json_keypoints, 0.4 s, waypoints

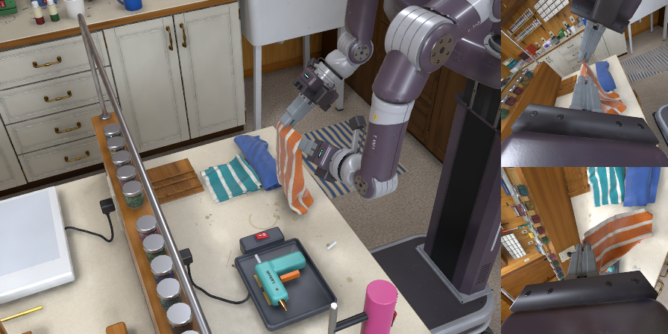R 460 -32 1034, 74 1 -67, -67 -1 -74, 3. L 458 66 1031, 17 -95 -26, -78 3 -63, 3. Base. Camera 888 925 1780, -25 -72 -64, -93 36 -4
{"right": {"points": [371.0, -33.1, 1115.1, 467.2, -32.2, 1042.5, 451.9, -32.5, 1025.8]}, "left": {"points": [437.2, 179.7, 1062.0, 449.1, 66.0, 1023.9, 466.8, 65.3, 1038.3]}, "base": [0.0, 0.0, 0.000]}

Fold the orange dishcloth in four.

{"right": {"points": [347.3, -33.9, 1132.8, 440.3, -32.9, 1056.3, 426.4, -33.1, 1042.0]}, "left": {"points": [414.8, 180.9, 1074.9, 422.4, 66.0, 1038.9, 441.6, 65.2, 1053.7]}, "base": [-0.1, 0.0, 0.000]}
